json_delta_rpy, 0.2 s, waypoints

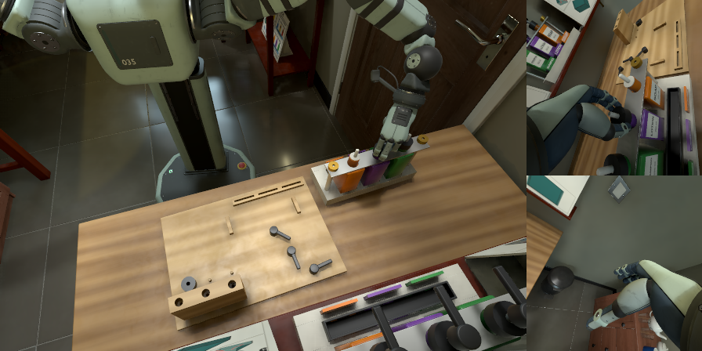R 475 -329 1239, 1 1 -100, 96 -29 0, 81, tips 13 -10 103, 18 89 104, 3 90 105, -11 90 102. L 386 577 949, 0 0 -100, -89 46 0, 28, tips 13 -19 105, 20 -59 105, 5 -59 105, -9 -34 50. Base. Camera 812 277 1536, -54 1 -84, 7 100 -3

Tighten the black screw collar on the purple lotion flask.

{"right": {"position": {"x": 0.5, "y": -0.5, "z": -0.3}, "rotation": {"roll": 0.0, "pitch": -0.1, "yaw": 0.1}}, "left": {"position": {"x": -0.9, "y": 1.9, "z": -1.2}, "rotation": {"roll": 0.4, "pitch": 0.3, "yaw": -39.0}, "grip": 0.16, "thumb": {"thumb_x": -0.7, "thumb_y": -9.7, "thumb_z": -1.9}, "index": {"index_x": 0.0, "index_y": 3.4, "index_z": -0.1}, "middle": {"middle_x": 0.0, "middle_y": 4.2, "middle_z": -1.0}, "ring": {"ring_x": 0.0, "ring_y": -1.5, "ring_z": -2.7}}, "base": {"forward": -0.2, "left": 0.1, "turn_left": 0.0}}
